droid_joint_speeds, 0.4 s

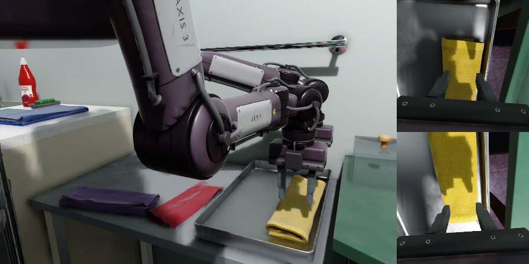R joints 11 -5 -28 79 34 -91 -36, 473 -55 799, 0 0 -100, 52 -85 0, 48. L joints 46 -11 -16 29 -15 -75 -116, 616 39 799, 0 0 -100, 52 -85 0, 48. Torso joints 810. Base. Camera 10 -482 1104, 46 86 -25, 88 -48 -4

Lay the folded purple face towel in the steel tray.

[0.00, 0.00, -0.01, 0.01, 0.00, 0.00, 0.00, 0.57, -0.02, 0.01, 0.00, 0.03, -0.01, -0.01, 0.01, 0.56, 0.000, -0.005, 0.000, 0.026]
